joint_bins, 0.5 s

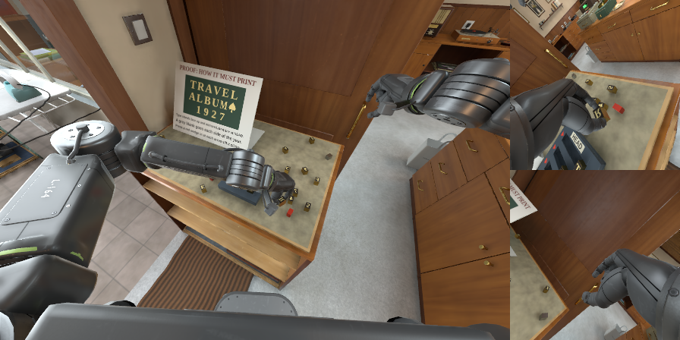R joints 126 72 -110 126 49 -60 68, 541 -267 313, 47 0 -88, 88 0 47, 19, tips 12 17 104, 12 61 105, 6 36 63, -9 34 55, -18 32 50. L joints 86 27 -97 125 53 -58 55, 389 -63 103, -2 -4 -100, -59 81 -2, 9, tips 13 -24 104, 13 -53 105, 5 -38 52, -8 -36 47, -18 -35 43. Torso joints 729. Base. Camera 131 2 535, 65 3 -76, 5 -100 0

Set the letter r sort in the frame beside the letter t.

127 128 127 129 126 129 129 60 128 128 128 128 128 128 128 128 128 128 128 128 128 128 128 129 125 128 128 111 88 194 0 128 128 128 128 128 128 128 128 128 128 128 128 128 128 128 131 128 128 128
